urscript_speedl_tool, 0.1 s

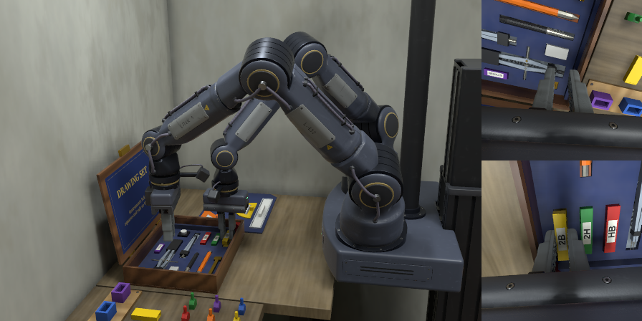R -53 662 1316, 1 100 0, -98 1 22, 13. L -181 574 1151, 0 100 0, -6 0 -100, 16. Base. Camera 695, -1 33 94, 100 3 0

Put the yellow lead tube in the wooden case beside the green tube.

speedl(in_tool([-0.001, 0.002, 0.016, 0.00, 0.00, 0.00]), a=5) # right
rq_move(237) # right
speedl(in_tool([0.000, 0.000, 0.000, 0.00, 0.00, 0.00]), a=5) # left
rq_move(219) # left
set_base([0.000, 0.000, 0.00])
